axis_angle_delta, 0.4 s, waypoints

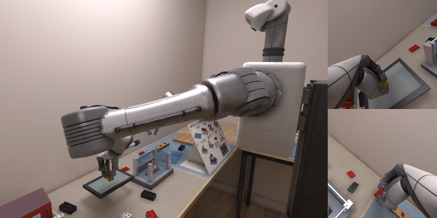R 665 -151 992, -8 8 -99, 99 16 -6, 20, tips 16 33 134, 25 68 136, 7 69 135, -11 43 71. L 619 227 904, 0 0 -100, -100 9 0, 15, tips 16 -34 135, 24 -65 136, 6 -66 137, -11 -41 64. Base. Camera -21 777 1387, 54 -82 -21, -83 -55 2

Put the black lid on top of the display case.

right position: 0.0 0.0 0.0; thumb: 0.0 0.1 0.0; index: 0.0 0.0 0.0; middle: 0.0 0.0 0.0; ring: 0.0 0.0 0.0
left position: -1.0 -4.5 7.4; rotation: -0.18 0.47 0.86 1.0; gripper: 0.1; thumb: 0.3 -1.5 -0.4; index: -0.1 0.9 -0.3; middle: 0.0 0.6 -0.2; ring: 0.0 0.0 0.0
base: 0.0 0.0 0.0
